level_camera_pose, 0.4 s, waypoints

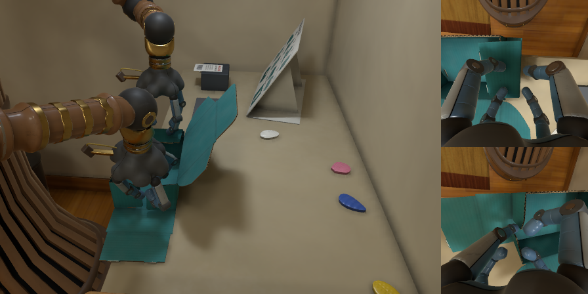R -174 626 781, -8 95 29, 72 -14 68, 18, tips 0 0 179, 36 -1 137, -3 38 137, -34 0 132. L -156 587 1052, -2 100 -3, -70 1 72, 57, tips 0 39 179, 45 6 179, 0 -38 178, -39 0 179. Base. Camera 689, 2 53 85, 100 -3 0
R457657445492595529572486568018t500500500i500500500m500500500r500500500 L461647513498600497430501572057t500500500i500500500m500500500r500500500 B500500500

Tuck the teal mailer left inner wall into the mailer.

R466656441511596527538471588016i499501495m503497495 L462650514500600500430500571061i491487500m500497502r499500500
